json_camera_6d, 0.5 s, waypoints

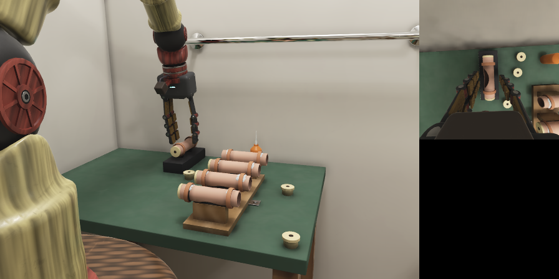R -72 -12 1017, 9 90 42, 93 7 -36, 52. Camera 336, -2 -97 -26
{"arm": {"position": [-0.072, -0.012, 1.017], "rotation": [0.357, -0.428, 0.830, 0.929, 0.073, -0.362], "gripper": 0.052}}

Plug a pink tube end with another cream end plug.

{"arm": {"position": [-0.072, 0.006, 1.022], "rotation": [0.356, -0.428, 0.831, 0.930, 0.073, -0.361], "gripper": 0.026}}
